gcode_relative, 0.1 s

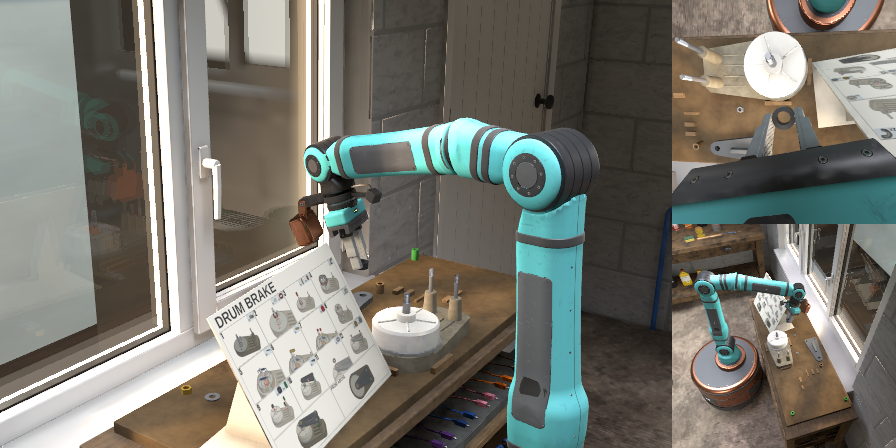R 548 -159 934, -31 -7 -95, -23 97 0, 29. Base. Camera -387 1252 1564, 55 -78 -31, -82 -58 1

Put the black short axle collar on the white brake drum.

G91 G1 X-20.5 Y-6.0 Z-7.6 A0.2 B-0.1 C-1.3 S0.0
